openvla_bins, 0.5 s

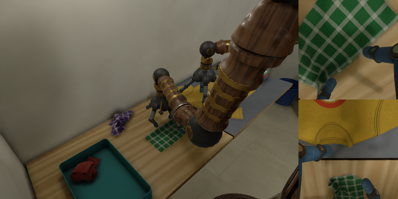R 315 -24 1148, 7 82 57, -11 58 -81, 90, tips 0 -55 179, 146 0 157, 0 55 179, -145 0 158. L 80 119 1106, 8 82 56, -78 40 -48, 82, tips 0 51 178, 142 0 161, 0 -51 178, -145 0 159. Base. Camera 778, -8 -82 -57

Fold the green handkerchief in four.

128 128 128 128 128 128 117 128 128 128 128 128 128 128 128 128 128 128 128 129 145 140 128 128 128 115 128 128 128 127 128 128 128 128 128 126 128 127 128 128 128
